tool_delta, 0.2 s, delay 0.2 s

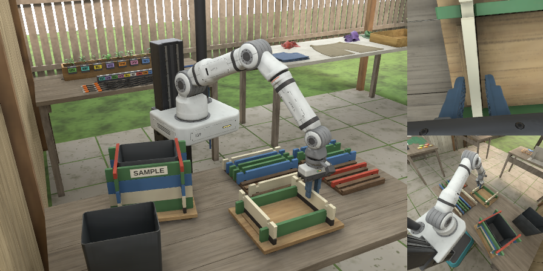R 368 788 1199, 0 100 1, -92 0 -39, 24. Base. Camera 880, -1 41 91, 100 3 0

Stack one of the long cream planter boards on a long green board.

R494500460500500498500 B500500500
